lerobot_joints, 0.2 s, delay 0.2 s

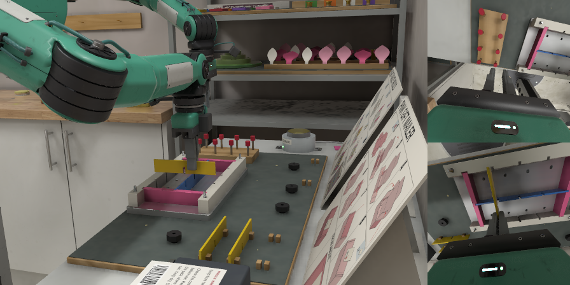R joints 61 0 -92 90 -119 87 90, 436 144 921, 0 0 -100, -2 100 0, 3. L joints 87 91 -113 128 73 -70 41, 364 443 1000, 1 0 -100, 0 -100 0, 17. Torso joints 788. Base. Camera 800 -799 1231, -31 92 -25, 95 31 -4
{"right_j1.pos": 61.2, "right_j2.pos": -0.1, "right_j3.pos": -92.5, "right_j4.pos": 89.7, "right_j5.pos": -119.2, "right_j6.pos": 87.3, "right_j7.pos": 89.5, "right_grip.pos": 3, "left_j1.pos": 87.4, "left_j2.pos": 90.7, "left_j3.pos": -112.8, "left_j4.pos": 128.4, "left_j5.pos": 73.0, "left_j6.pos": -70.1, "left_j7.pos": 40.7, "left_grip.pos": 16, "t1.pos": 788.2, "forward.pos": 0.0, "left.pos": 0.0, "turn_left.pos": 0.0}

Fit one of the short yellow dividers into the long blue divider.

{"right_j1.pos": 60.4, "right_j2.pos": -0.5, "right_j3.pos": -92.8, "right_j4.pos": 88.8, "right_j5.pos": -119.9, "right_j6.pos": 86.8, "right_j7.pos": 90.8, "right_grip.pos": 0, "left_j1.pos": 87.4, "left_j2.pos": 90.7, "left_j3.pos": -112.8, "left_j4.pos": 128.4, "left_j5.pos": 73.0, "left_j6.pos": -70.1, "left_j7.pos": 40.6, "left_grip.pos": 16, "t1.pos": 788.3, "forward.pos": 0.0, "left.pos": 0.2, "turn_left.pos": 0.0}
